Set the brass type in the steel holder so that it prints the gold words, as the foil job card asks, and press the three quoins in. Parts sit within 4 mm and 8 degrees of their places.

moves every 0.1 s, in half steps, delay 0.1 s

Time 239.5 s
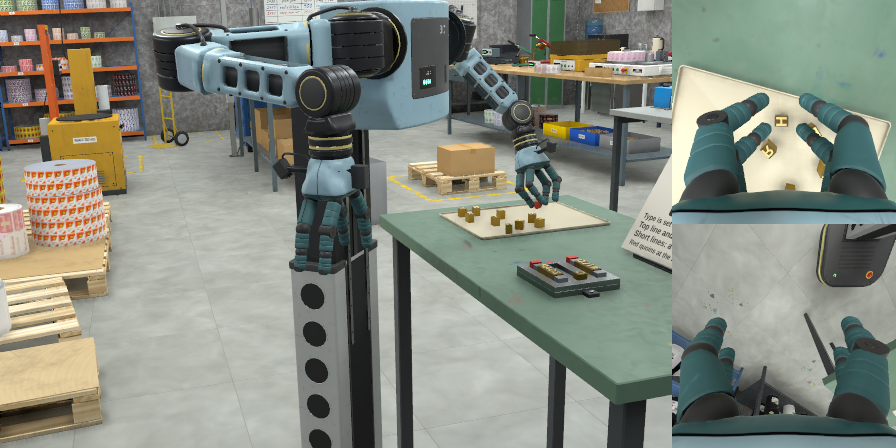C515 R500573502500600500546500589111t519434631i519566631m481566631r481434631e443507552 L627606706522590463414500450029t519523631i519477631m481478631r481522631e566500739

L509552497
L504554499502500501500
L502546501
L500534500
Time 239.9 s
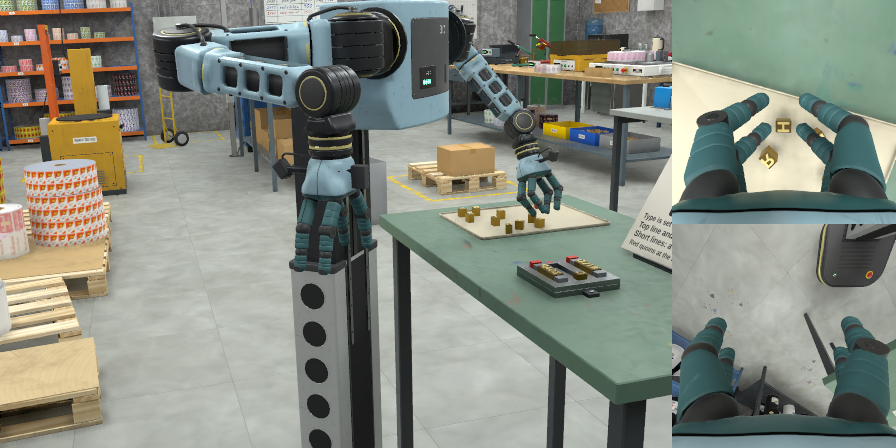C515 R500573502500600500546500589111t519434631i519566631m481566631r481434631e443507552 L629613706521591463414500449029t519523631i519477631m481478631r481522631e572503739

L500520500
hold
hold
Lt500495500i500506500m500505500r500496501
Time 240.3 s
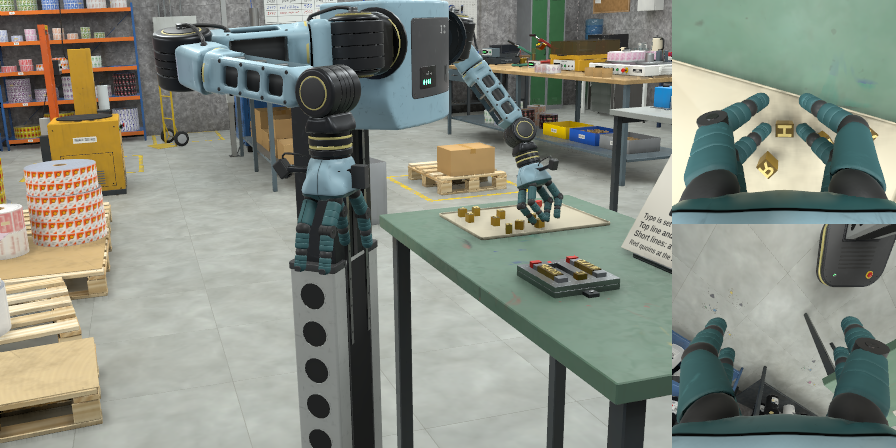C515 R500573502500600500546500589111t519434631i519566631m481566631r481434631e443507552 L629617706522591464414500449029t519523631i519477631m481478631r481522631e574505738

hold
Lt500495500i500506500m500505500r500495500
Lt500497499i500505498m500505498r500495498
Lt500490496i500515494m500515494r500485494
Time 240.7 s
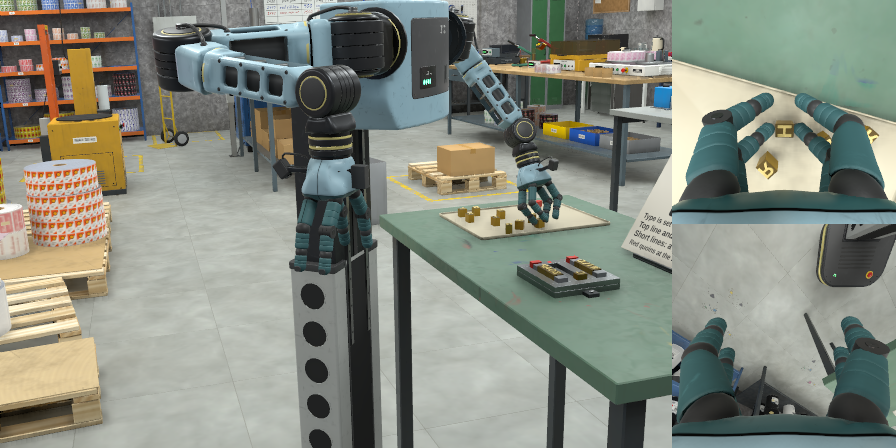C515 R500573502500600500546500589111t519434631i519566631m481566631r481434631e443507552 L629617706522591464414500449020t519518631i519482631m481482631r481519631e575505738

Lt500485493i500523489m500523489r500476489
Lm500523489
Lt500495498i500509496m500520491r500479491
Lt500508504i500488505m500500501r500500501
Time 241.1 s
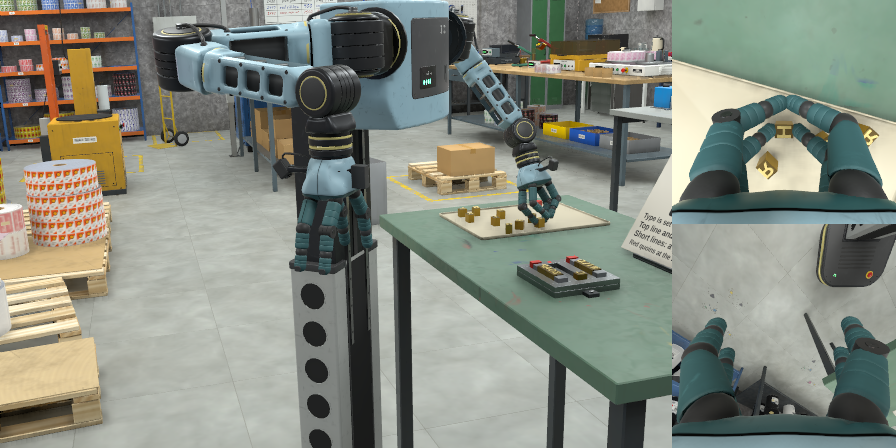C515 R500573502500600500546500589111t519434631i519566631m481566631r481434631e443507552 L629617706521591464414500449000t519508627i519496626m481485630r481516630e575505738

hold
Lm500500501r500499501
Lm500502501
Lr500497500
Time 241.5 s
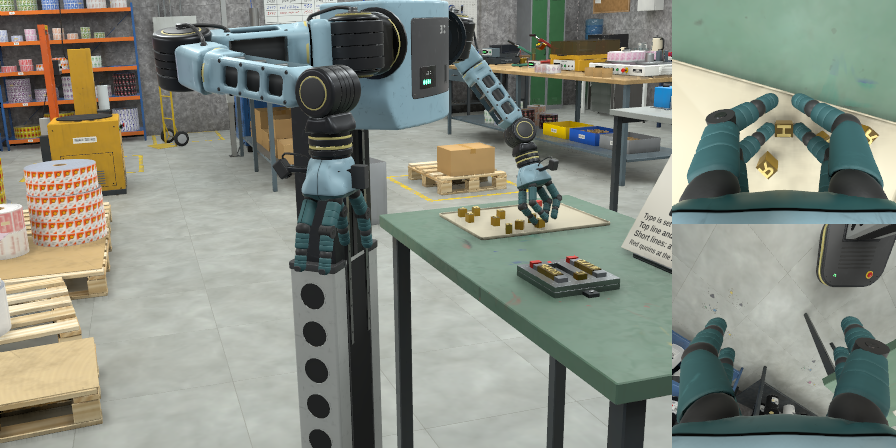C515 R500573502500600500546500589111t519434631i519566631m481566631r481434631e443507552 L629617706522591464414500449012t519515631i519487630m481483631r481518632e575505738

hold
Lm500503499r500496499
L501502498
L501502496m500504498
Lr500496498
hold
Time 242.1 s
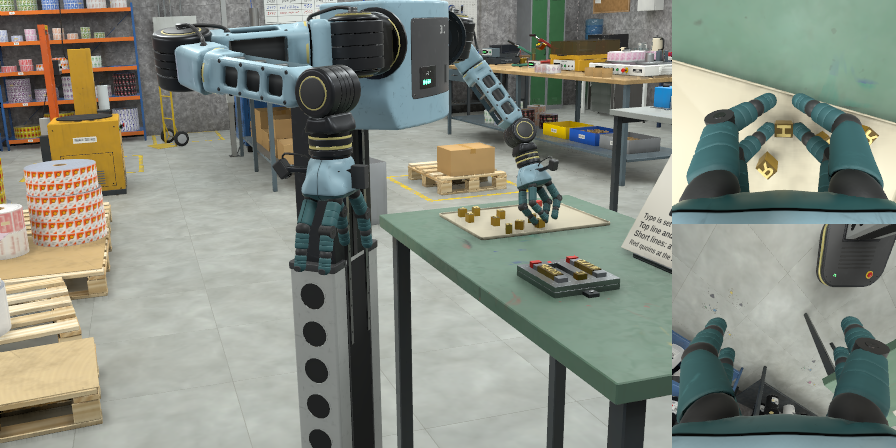C515 R500573502500600500546500589111t519434631i519566631m481566631r481434631e443507552 L629617706521591464414500449015t519516631i519485631m481483632r481517632e575505738

Lr500496498
Lm500505498r500495498
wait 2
L501488498
L501474498m500506498
L498456499
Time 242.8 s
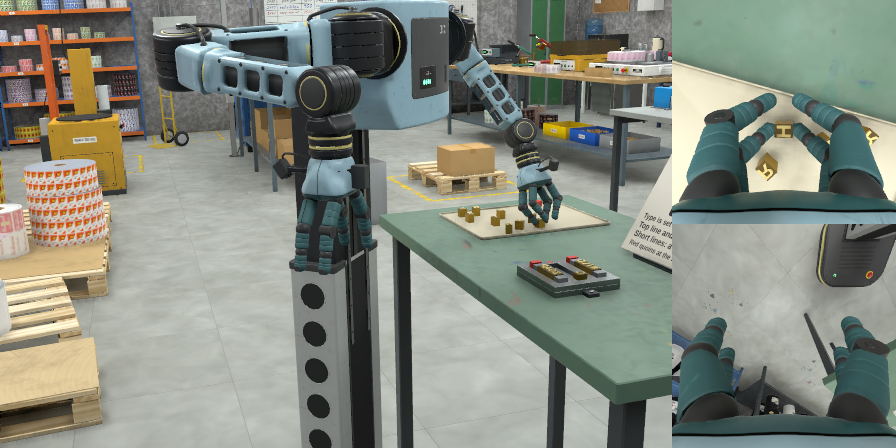C515 R500573502500600500546500589111t519434631i519566631m481566631r481434631e443507552 L629617706521591464414500449015t519516631i519485631m481483631r481517631e575505738

L499444491r500494498
L498442451501504498500
L496450405503508497500e525462493
L496462365501510496500m500507498e547474492
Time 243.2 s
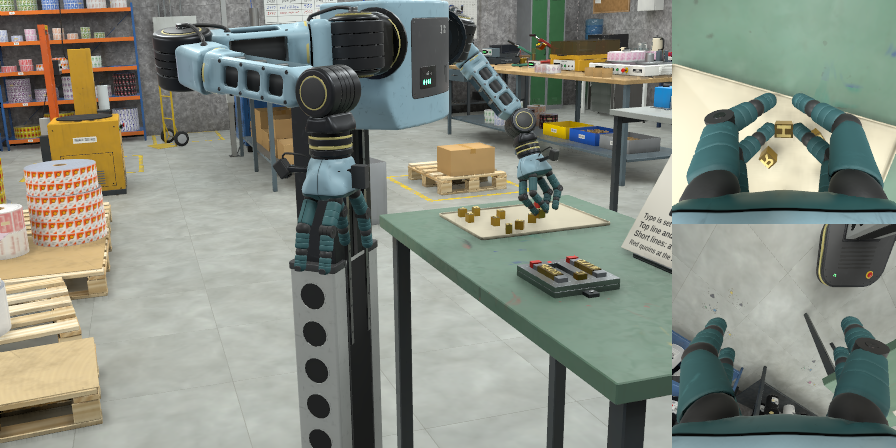C515 R500573502500600500546500589111t519434631i519566631m481566631r481434631e443507552 L629611705522591464414500449015t519516631i519485631m481483631r481517631e571500739

L494474343501512496500e557500491
L493480334499512496500r500493498e557528491
L492484332500512494500m500507498
L491488334500510492500
